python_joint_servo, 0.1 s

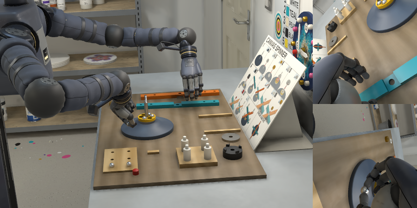R joints 70 69 -89 129 94 -42 -76, 391 -151 920, 44 15 -88, -44 90 -6, 4, tips 18 33 106, 18 60 107, 7 45 64, -10 43 57, -22 42 52. L joints 64 30 -61 66 96 -76 -67, 608 140 908, 4 0 -100, 4 100 0, 40, tips 15 -19 124, 21 -74 126, 4 -74 125, -12 -75 122, -27 -77 109. Torso joints 709. Base. Camera 408 -1687 1569, 4 93 -35, 100 -6 -4
right.servo_j([1.217, 1.208, -1.558, 2.250, 1.633, -0.739, -1.319])
right.gripper.move(0.004)
right.move_thumb(0.018, 0.033, 0.106)
right.move_index(0.018, 0.060, 0.107)
right.move_middle(0.007, 0.045, 0.064)
right.move_ring(-0.010, 0.043, 0.057)
right.move_little(-0.022, 0.042, 0.052)
left.servo_j([1.119, 0.530, -1.059, 1.148, 1.676, -1.333, -1.177])
left.gripper.move(0.040)
left.move_thumb(0.015, -0.019, 0.124)
left.move_index(0.021, -0.074, 0.126)
left.move_middle(0.004, -0.074, 0.125)
left.move_ring(-0.012, -0.075, 0.122)
left.move_little(-0.027, -0.077, 0.109)
torso.move(0.709)
base.move(0.000, 0.000, 0.000)

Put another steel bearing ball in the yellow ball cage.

right.servo_j([1.175, 1.152, -1.565, 2.300, 1.302, -0.592, -1.039])
right.gripper.move(0.000)
right.move_thumb(0.018, 0.035, 0.105)
right.move_index(0.018, 0.056, 0.106)
right.move_middle(0.007, 0.045, 0.065)
right.move_little(-0.021, 0.041, 0.052)
left.servo_j([1.119, 0.529, -1.059, 1.146, 1.676, -1.333, -1.178])
left.move_index(0.021, -0.075, 0.126)
left.move_middle(0.004, -0.075, 0.125)
